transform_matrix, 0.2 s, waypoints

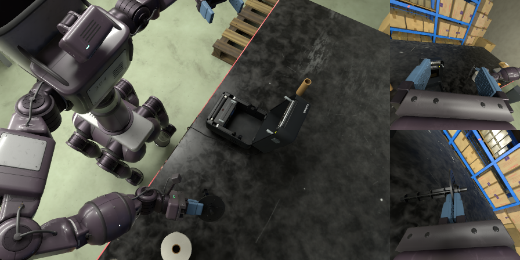R 684 -196 236, 88 43 -21, 40 -43 81, 2. L 463 291 543, 89 -46 -7, -45 -89 12, 94. Camera 721 -281 1140, -20 32 -93, 84 54 0
right matrix: -0.252 0.404 0.880 0.684 0.794 -0.434 0.426 -0.196 0.554 0.805 -0.211 0.236; gripper: 0.002
left matrix: 0.117 -0.450 0.886 0.463 0.075 -0.885 -0.459 0.291 0.990 0.120 -0.070 0.543; gripper: 0.094

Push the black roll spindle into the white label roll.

right matrix: -0.362 0.268 0.893 0.674 0.846 -0.308 0.436 -0.261 0.392 0.913 -0.116 0.253; gripper: 0.000
left matrix: 0.117 -0.449 0.886 0.462 0.075 -0.886 -0.458 0.291 0.990 0.120 -0.070 0.543
